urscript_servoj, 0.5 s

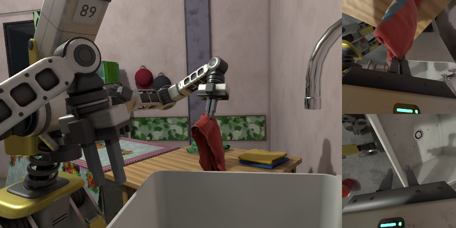R joints 69 58 -42 126 -87 112 -27, 361 -227 237, 14 10 -98, 99 1 15, 34. L joints 64 76 -39 95 117 -109 -69, 375 361 264, -5 -49 -87, 99 -11 0, 5. Torso joints 306. Base. Camera 654 -608 400, -40 91 -12, 91 40 -5
servoj([1.2080, 1.0063, -0.7379, 2.2056, -1.5102, 1.9499, -0.4735]) # right
rq_move(177) # right
servoj([1.1206, 1.3335, -0.6730, 1.6520, 2.0382, -1.9002, -1.2100]) # left
rq_move(244) # left
set_torso([0.306])
set_base([0.000, 0.000, 0.0000])

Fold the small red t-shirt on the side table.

servoj([1.2107, 1.0055, -0.7369, 2.2052, -1.5075, 1.9520, -0.4723]) # right
servoj([1.1954, 1.2466, -0.7665, 1.6490, 2.0485, -1.9751, -1.3577]) # left
rq_move(251) # left
set_torso([0.305])
set_base([0.000, 0.000, -0.0001])
